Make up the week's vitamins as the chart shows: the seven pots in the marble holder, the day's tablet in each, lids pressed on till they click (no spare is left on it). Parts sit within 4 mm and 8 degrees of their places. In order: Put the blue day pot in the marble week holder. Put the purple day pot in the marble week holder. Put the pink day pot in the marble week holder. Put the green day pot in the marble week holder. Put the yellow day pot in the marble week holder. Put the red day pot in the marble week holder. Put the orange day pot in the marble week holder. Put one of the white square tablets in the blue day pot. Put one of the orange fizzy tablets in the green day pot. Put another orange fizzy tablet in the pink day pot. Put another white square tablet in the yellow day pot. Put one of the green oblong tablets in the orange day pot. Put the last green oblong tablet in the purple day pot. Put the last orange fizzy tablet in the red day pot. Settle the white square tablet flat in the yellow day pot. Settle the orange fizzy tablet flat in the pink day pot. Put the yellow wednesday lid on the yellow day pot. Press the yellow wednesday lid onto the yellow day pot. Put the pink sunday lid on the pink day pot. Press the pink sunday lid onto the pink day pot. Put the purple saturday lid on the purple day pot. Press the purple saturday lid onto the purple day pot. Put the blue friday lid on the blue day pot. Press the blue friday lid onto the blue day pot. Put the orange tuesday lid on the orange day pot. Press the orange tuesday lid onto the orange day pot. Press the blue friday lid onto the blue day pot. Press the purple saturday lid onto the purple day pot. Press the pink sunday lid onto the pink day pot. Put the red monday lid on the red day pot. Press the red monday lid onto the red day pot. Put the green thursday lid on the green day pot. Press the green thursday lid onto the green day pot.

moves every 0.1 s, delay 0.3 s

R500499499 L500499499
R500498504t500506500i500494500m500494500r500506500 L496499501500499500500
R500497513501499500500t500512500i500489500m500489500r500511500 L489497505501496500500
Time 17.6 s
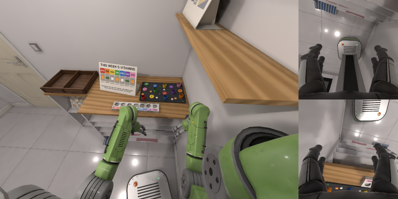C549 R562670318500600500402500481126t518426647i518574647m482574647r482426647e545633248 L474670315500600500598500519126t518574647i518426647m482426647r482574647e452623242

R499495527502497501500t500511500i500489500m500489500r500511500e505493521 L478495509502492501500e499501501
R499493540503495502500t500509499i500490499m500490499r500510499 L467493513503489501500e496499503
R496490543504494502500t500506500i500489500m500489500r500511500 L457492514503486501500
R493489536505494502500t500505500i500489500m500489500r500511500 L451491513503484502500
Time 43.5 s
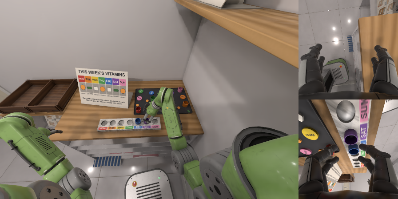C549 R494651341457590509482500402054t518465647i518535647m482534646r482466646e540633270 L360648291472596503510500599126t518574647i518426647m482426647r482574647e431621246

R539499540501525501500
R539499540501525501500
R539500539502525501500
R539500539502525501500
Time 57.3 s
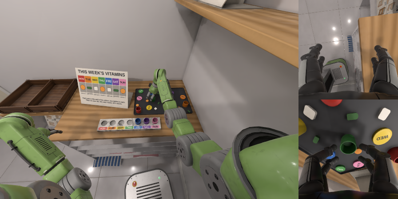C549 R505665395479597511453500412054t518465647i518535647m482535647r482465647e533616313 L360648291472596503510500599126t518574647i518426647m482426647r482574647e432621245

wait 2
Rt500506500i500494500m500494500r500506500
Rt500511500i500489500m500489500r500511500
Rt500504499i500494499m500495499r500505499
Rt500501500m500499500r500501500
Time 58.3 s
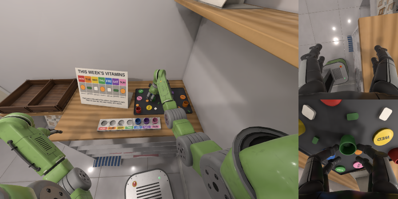C549 R505665395479597511453500412041t518471647i518528646m482528646r482472646e533616313 L360648291472596503510500599126t518574647i518426647m482426647r482574647e432621245

R501497499
R501493499t500513497i500484496m500493498r500508498
R501487499t500512497i500485496m500497500r500503500
R500482499t500510498i500487497m500501501r500499501
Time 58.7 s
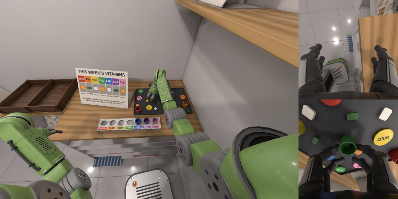C549 R505665395479597511453500412036t518473646i518525646m482515644r482485643e533616313 L360648291472596503510500599126t518574647i518426647m482426647r482574647e432621245

R500476499t500507498i500489497m500505502r500495502
R500470498t500506499i500492498m500507502r500493502
R495470491t500505499i500494498m500507502r500493502
R487476481t500504499i500495498m500506501r500494501
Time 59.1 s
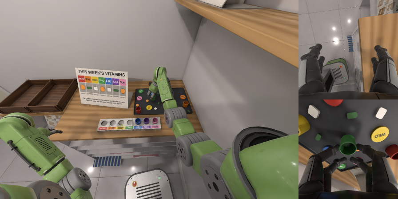C549 R505661395479597511453500412036t518474647i518526647m482511643r482489643e533615313 L360648291472596503510500599126t518574647i518426647m482426647r482574647e431621245

R478485470i500495499m500505501r500495501
R471493461t500505499i500493499m500502500r500498500
R467498456t500508498i500489498m500496499r500504499
R466500454t500510497i500486496m500492498r500508498
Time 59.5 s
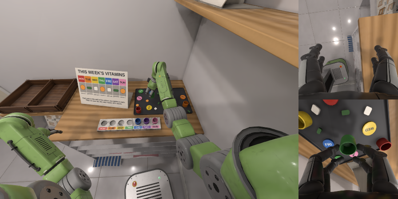C549 R501649390478597512453500412037t518473647i518527647m482519645r482481645e532612312 L360648291472596503510500599126t518574647i518426647m482426647r482574647e431621245

R466501454i500486496
R467501454t500508498i500487497m500497499r500503499
R467501454t500507498i500490497m500502500r500498500
R466501454t500505499i500492498m500505501r500495501
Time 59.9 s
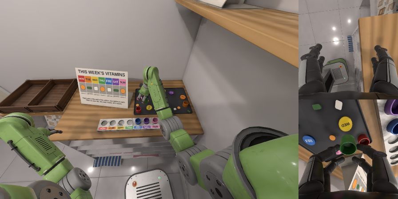C549 R487647373479597512453501412036t518474647i518526647m482516644r482484644e527619302 L360648291472596503510500599126t518574647i518426647m482426647r482574647e432621245

R466501455t500504499i500493499m500506502r500494502
R468502457
R473507462t500506499i500491498m500501501r500499501
R479510470i500490497m500498499r500502499
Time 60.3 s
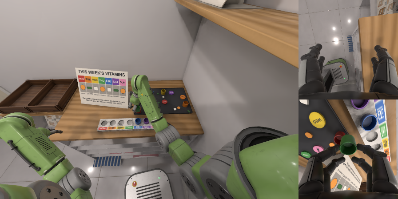C549 R473648354479597512453501412037t518474647i518527647m482517644r482483644e523623290 L360648291472596503510500599126t518574647i518426647m482426647r482574647e432621246

R486510479r500502499
R494506489i500492498m500499500r500501500
R498503495t500506498m500501500r500499500
Ri500494499r500498501
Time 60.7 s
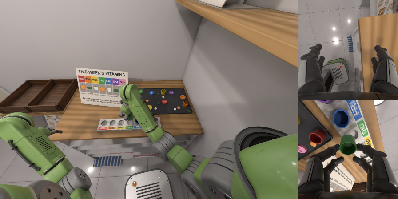C549 R462651340479597512453501412037t518473647i518526647m482519645r482481645e520627282 L360648291472596503510500599126t518574647i518426647m482426647r482574647e432621246

Rt500505499m500502501
Ri500492498m500501500
Rt500506498i500490497m500498499r500502499
Rt500506498m500498499
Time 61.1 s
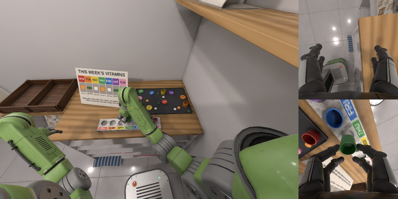C549 R461652338479597511453500412037t518474647i518527647m482519645r482481645e519629280 L360648291472596503510500599126t518574647i518426647m482426647r482574647e432621246

Ri500492498m500499500r500501499
Rt500508498i500490498m500498500r500502500
Rt500509498i500488497m500496499r500504499
R501505499
R501514498m500498499r500502499
R501520498t500507498i500490497m500501500r500499500
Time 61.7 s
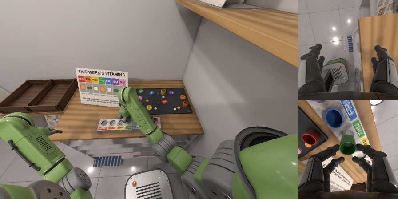C549 R461652338479597511453500412037t518473647i518526647m482518645r482482645e519628281 L360648291472596503510500599126t518574647i518426647m482426647r482574647e432621246

R501521499t500506499i500491498m500504501r500496501
R501518499t500505499i500493499m500505502
R501514499r500496502
R501509499m500501501r500499501
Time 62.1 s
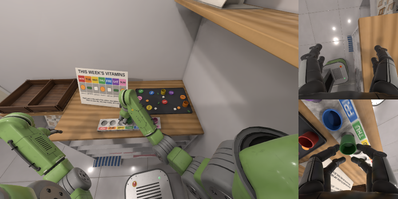C549 R461657338479597511453500412037t518474647i518526647m482515644r482485644e520631279 L360648291472596503510500599126t518574647i518426647m482426647r482574647e432621246

R501503499i500492498
hold
hold
Rt500505499i500494498m500501500r500499500
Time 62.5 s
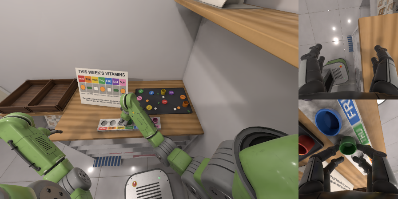C549 R461664338479597511453500412037t518473647i518527647m482519645r482481645e521634278 L360648291472596503510500599126t518574647i518426647m482426647r482574647e432621246

Rr500498500
Rm500502500
Rt500502500i500497500m500501500r500499500
Rt500499500i500500501m500499500r500501500
Ri500501500m500499500r500501500
Rt500498500i500501500m500501500r500499500
Rt500498500i500502500m500503500r500498500
Rt500497500i500503500m500504500r500496500
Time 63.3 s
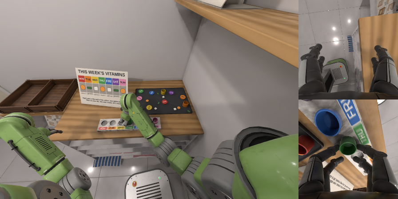C549 R461664338479597511453500412038t518473647i518527647m482520646r482480645e521634278 L360648291472596503510500599126t518574647i518426647m482426647r482574647e432621246

Rt500493500i500508500m500512501r500488501
Rt500495500i500506500m500512501r500488501
Rm500510501r500490501
hold
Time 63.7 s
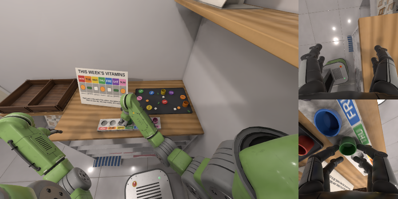C549 R461664338479597511453500412043t518470647i518529647m482522646r482478645e521634278 L360648291472596503510500599126t518574647i518426647m482426647r482574647e432621246

Rm500503500r500497500
hold
R501493499
R501482499
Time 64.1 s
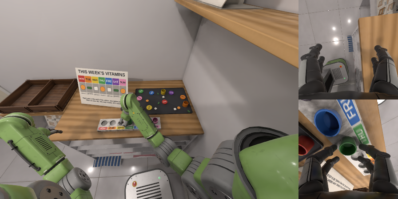C549 R461664338479597511453500412053t518465647i518534647m482533647r482467647e521634278 L360648291472596503510500599126t518574647i518426647m482426647r482574647e432621246

R505471504500502500500
R512465511500505500500
R521470522501509501500
R531484533501512501500
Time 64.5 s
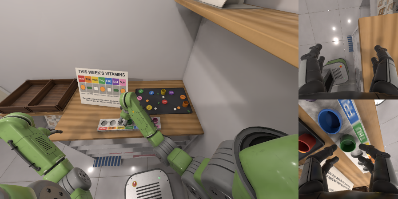C549 R461659338479597511453500412053t518465647i518535647m482535647r482465647e521633279 L360648291472596503510500599126t518574647i518426647m482426647r482574647e432621246

R537495540501513501500
R539499542501514501500
R539500541501514501500
R539499540501514501500
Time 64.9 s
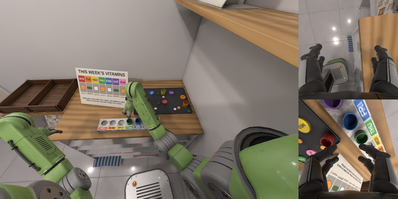C549 R471650349479597515441500419053t518465647i518535647m482535647r482465647e521628284 L360648291472596503510500599126t518574647i518426647m482426647r482574647e432621246

R540499541502514501500
R539499541502513501500
R539499541502513501500
R539498541502514500500
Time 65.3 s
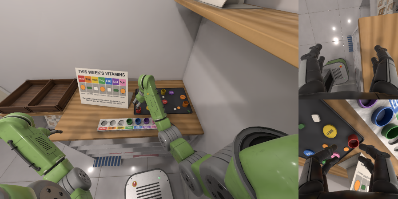C549 R487650367481596520426499433053t518465647i518535647m482535647r482465647e526627292 L360648291472596503510500599126t518574647i518426647m482426647r482574647e432621245

R539499540502514500500
R539499540503514501500
R540499540503514501500
R539499540503514500500
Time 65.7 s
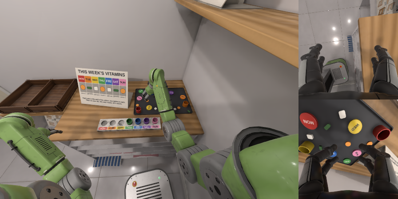C549 R503650385485596525414500449053t518465647i518535647m482535647r482465647e531624301 L360648291472596503510500599126t518574647i518426647m482426647r482574647e431621245

R539500540502514500500
R537503539502513500500
R533506534503512500500
R526508527503510500500
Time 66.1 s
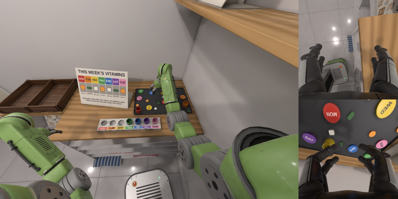C549 R519650402489595530406500467053t518465647i518535647m482535647r482465647e536619311 L360648291472596503510500599126t518574647i518426647m482426647r482574647e431621245

R517506517502507500500
R508502508
hold
hold
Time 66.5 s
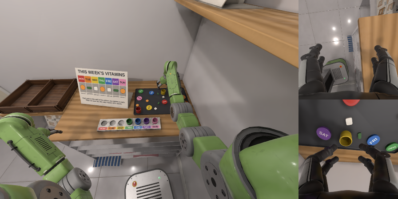C549 R532653416494594532402500482053t518465647i518535647m482535647r482465647e541611319 L360648291472596503510500599126t518574647i518426647m482426647r482574647e431621245

hold
hold
hold
R499510499
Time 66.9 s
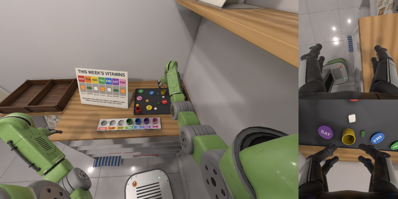C549 R533653417495594533401500484053t518465647i518535647m482535647r482465647e542610321 L360648291472596503510500599126t518574647i518426647m482426647r482574647e431621245

R499520500
R498526501
R499523503
R500517501
R501507500
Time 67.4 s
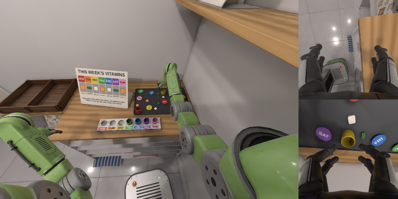C549 R533657417495594533401500484053t518465647i518535647m482535647r482465647e541611320 L360648291472596503510500599126t518574647i518426647m482426647r482574647e431621245

hold
hold
R500499499
hold
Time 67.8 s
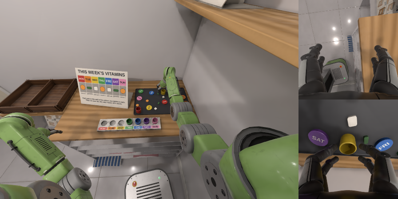C549 R532665418495594533401500484053t518465647i518535647m482535647r482465647e541612320 L360648291472596503510500599126t518574647i518426647m482426647r482574647e431621245

hold
R501499499
Rt500503500i500497500m500497500r500503500
Rt500509500i500491500m500492500r500508500
Rt500506500i500494500m500489500r500511500
Rt500506500i500494500m500495500r500505500
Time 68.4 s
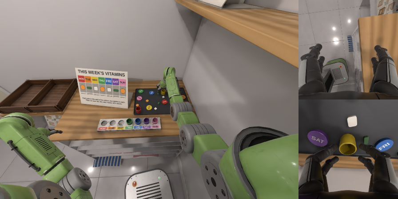C549 R532665418495594533401500484053t518465647i518535647m482535647r482465647e541612320 L360648291472596503510500599126t518574647i518426647m482426647r482574647e431621245

Rt500504500i500495500m500495500r500505500
Rt500506499i500493499m500496499r500504499
Rt500509497i500487496m500490497r500510497
Rt500512496i500483495m500487496r500512496
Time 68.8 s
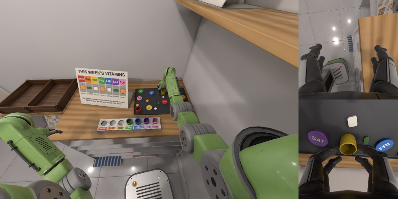C549 R532665418495594533401500484040t518472647i518528647m482526647r482474647e541612320 L360648291472596503510500599126t518574647i518426647m482426647r482574647e431621245

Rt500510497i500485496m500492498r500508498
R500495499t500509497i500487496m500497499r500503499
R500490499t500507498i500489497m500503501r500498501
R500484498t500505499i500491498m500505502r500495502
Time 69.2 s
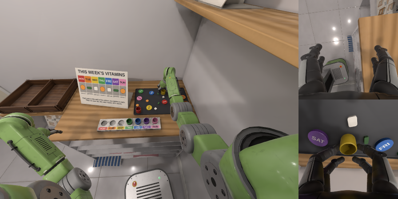C549 R532665418495594533401500484037t518474647i518527647m482516644r482484644e541612320 L360648291472596503510500599126t518574647i518426647m482426647r482574647e431621245

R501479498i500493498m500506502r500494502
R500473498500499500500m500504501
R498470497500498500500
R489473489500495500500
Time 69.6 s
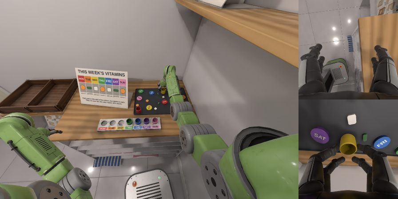C549 R532662418495594533401500484037t518474647i518527647m482517644r482483644e541611320 L360648291472596503510500599126t518574647i518426647m482426647r482574647e431621245

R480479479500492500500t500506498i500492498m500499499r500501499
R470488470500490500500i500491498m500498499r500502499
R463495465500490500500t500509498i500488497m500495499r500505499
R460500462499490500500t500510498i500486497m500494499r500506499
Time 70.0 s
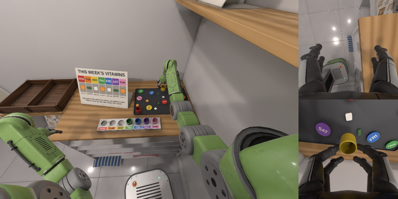C549 R529649415493594534402500479037t518474647i518527646m482520645r482479645e540609320 L360648291472596503510500599126t518574647i518426647m482426647r482574647e431621245

R459500461499490500500t500511497i500485496
R459501461499490500500t500509498i500487497m500498500r500502500
R460501461499490500500t500507498i500490498m500503501r500497501
R460501461499490501500t500505498i500492498m500505501r500495501
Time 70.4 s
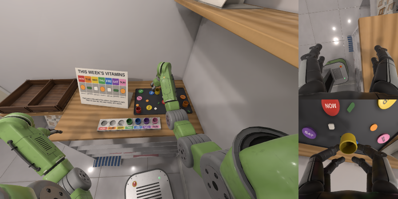C549 R514647401488594533406501465036t518475647i518526647m482515644r482485644e535617312 L360648291472596503510500599126t518574647i518426647m482426647r482574647e432621245

R459500461499489501500t500504499i500493499m500506502r500494502
R460500461499489500500i500494499m500506501r500494501
R460500461499490500500m500503501r500497501
R460500461499490500500m500501500r500499500
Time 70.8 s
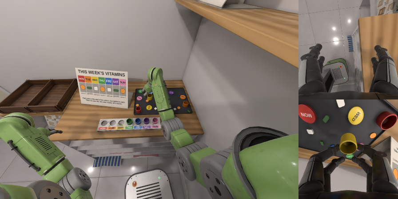C549 R497647386484594531412500452036t518474647i518527647m482517645r482482645e530624302 L360648291472596503510500599126t518574647i518426647m482426647r482574647e432621245

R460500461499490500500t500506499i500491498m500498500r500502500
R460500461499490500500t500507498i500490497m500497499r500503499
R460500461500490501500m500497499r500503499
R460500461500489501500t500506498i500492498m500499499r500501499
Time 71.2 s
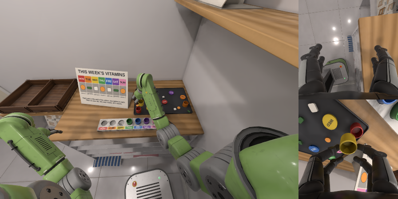C549 R480647370480594528420501439037t518474647i518527647m482521646r482479646e524627294 L360648291472596503510500599126t518574647i518426647m482426647r482574647e432621245

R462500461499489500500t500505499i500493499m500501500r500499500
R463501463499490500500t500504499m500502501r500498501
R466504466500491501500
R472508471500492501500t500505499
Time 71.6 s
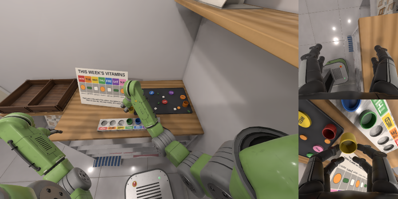C549 R462648353476594524430501428036t518475647i518526647m482519645r482481645e519629287 L360648291472596503510500599126t518574647i518426647m482426647r482574647e432621246

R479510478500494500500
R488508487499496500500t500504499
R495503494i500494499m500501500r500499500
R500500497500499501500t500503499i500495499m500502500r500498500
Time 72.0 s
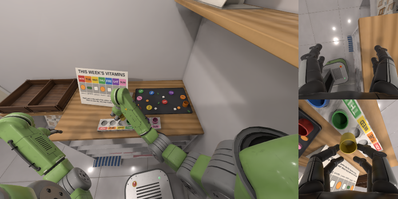C549 R449650340473594521440501420036t518475647i518527647m482520646r482479646e514630282 L360648291472596503510500599126t518574647i518426647m482426647r482574647e432621246

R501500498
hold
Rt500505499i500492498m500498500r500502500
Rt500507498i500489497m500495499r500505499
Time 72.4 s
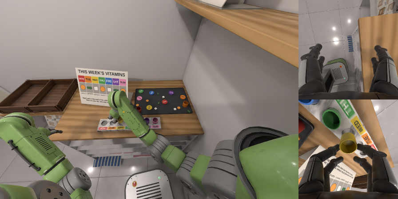C549 R446652338472594520442500419036t518474647i518527647m482522646r482478646e513631280 L360648291472596503510500599126t518574647i518426647m482426647r482574647e432621246

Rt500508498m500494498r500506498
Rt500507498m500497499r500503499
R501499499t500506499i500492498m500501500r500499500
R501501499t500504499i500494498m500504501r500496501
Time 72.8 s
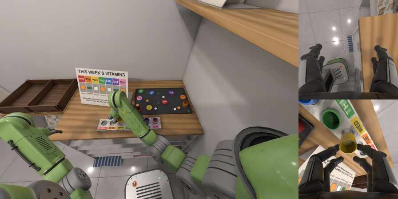C549 R446652338472594520442500419035t518475647i518526647m482519645r482481645e513631280 L360648291472596503510500599126t518574647i518426647m482426647r482574647e432621246

R500509500i500494499
R499518501t500504499i500495499m500504501r500496501
R499521501i500494499m500501500r500499500
R500520500t500506499i500491498m500498500r500502500
